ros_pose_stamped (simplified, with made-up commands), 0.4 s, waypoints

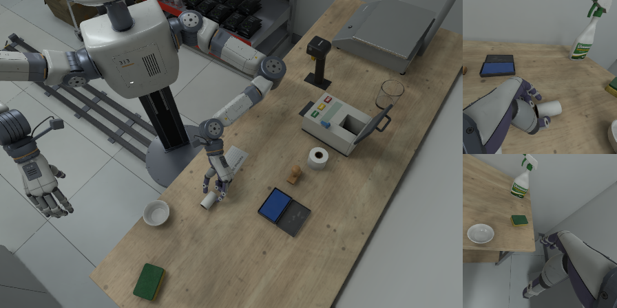R 534 -325 244, 0 0 -100, 100 0 0, 96, tips 15 -12 123, 21 106 124, 4 106 125, -13 107 122, -28 104 102. L 626 56 33, 35 -62 -71, -87 -49 0, 24, tips 15 -20 124, 15 -75 125, 6 -44 73, -10 -40 65, -21 -39 59. Base. Camera 1048 24 1008, -48 14 -87, 40 91 -8
right_pose: {position: {x: 0.5339, y: -0.3249, z: 0.2436}, orientation: {x: -0.707, y: -0.707, z: 0.000, w: 0.000}}
right_gripper: {position: 0.0960}
right_thumb: {thumb_x: 0.0149, thumb_y: -0.0120, thumb_z: 0.1231}
right_index: {index_x: 0.0211, index_y: 0.1056, index_z: 0.1242}
right_middle: {middle_x: 0.0039, middle_y: 0.1063, middle_z: 0.1253}
right_ring: {ring_x: -0.0125, ring_y: 0.1067, ring_z: 0.1216}
right_little: {little_x: -0.0281, little_y: 0.1044, little_z: 0.1022}
left_pose: {position: {x: 0.6262, y: 0.0562, z: 0.0332}, orientation: {x: 0.799, y: -0.465, z: 0.330, w: 0.193}}
left_gripper: {position: 0.0242}
left_thumb: {thumb_x: 0.0153, thumb_y: -0.0198, thumb_z: 0.1239}
left_index: {index_x: 0.0154, index_y: -0.0745, index_z: 0.1246}
left_middle: {middle_x: 0.0061, middle_y: -0.0436, middle_z: 0.0733}
left_ring: {ring_x: -0.0098, ring_y: -0.0403, ring_z: 0.0651}
left_little: {little_x: -0.0213, little_y: -0.0390, little_z: 0.0589}
base: {forward: 0.0000, left: 0.0000, turn_left: 0.000}

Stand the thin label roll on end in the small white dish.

right_pose: {position: {x: 0.5338, y: -0.3250, z: 0.2436}, orientation: {x: -0.707, y: -0.707, z: 0.000, w: 0.000}}
left_pose: {position: {x: 0.6262, y: 0.0566, z: 0.0228}, orientation: {x: 0.799, y: -0.465, z: 0.331, w: 0.193}}
left_gripper: {position: 0.0288}
left_thumb: {thumb_x: 0.0153, thumb_y: -0.0167, thumb_z: 0.1240}
left_index: {index_x: 0.0154, index_y: -0.0776, index_z: 0.1247}
left_middle: {middle_x: 0.0060, middle_y: -0.0437, middle_z: 0.0742}
left_ring: {ring_x: -0.0099, ring_y: -0.0402, ring_z: 0.0661}
left_little: {little_x: -0.0214, little_y: -0.0390, little_z: 0.0598}
base: {forward: -0.0002, left: -0.0001, turn_left: 0.000}
